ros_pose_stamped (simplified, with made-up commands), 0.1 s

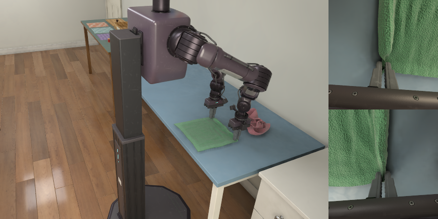R 458 -140 795, -5 1 -100, 100 -2 -5, 5. L 467 105 795, -5 -1 -100, -100 2 5, 5. Base. Camera -462 -1073 1686, 39 77 -50, 90 -44 2
right_pose: {position: {x: 0.4577, y: -0.1396, z: 0.7952}, orientation: {x: -0.715, y: -0.699, z: 0.016, w: 0.020}}
right_gripper: {position: 0.0053}
left_pose: {position: {x: 0.4669, y: 0.1050, z: 0.7953}, orientation: {x: 0.700, y: -0.714, z: -0.016, w: 0.020}}
left_gripper: {position: 0.0053}
base: {forward: 0.0000, left: 0.0000, turn_left: 0.000}

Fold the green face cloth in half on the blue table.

right_pose: {position: {x: 0.4544, y: -0.1414, z: 0.7924}, orientation: {x: -0.715, y: -0.699, z: 0.018, w: 0.021}}
right_gripper: {position: 0.0064}
left_pose: {position: {x: 0.4637, y: 0.1061, z: 0.7924}, orientation: {x: 0.700, y: -0.714, z: -0.017, w: 0.020}}
left_gripper: {position: 0.0067}
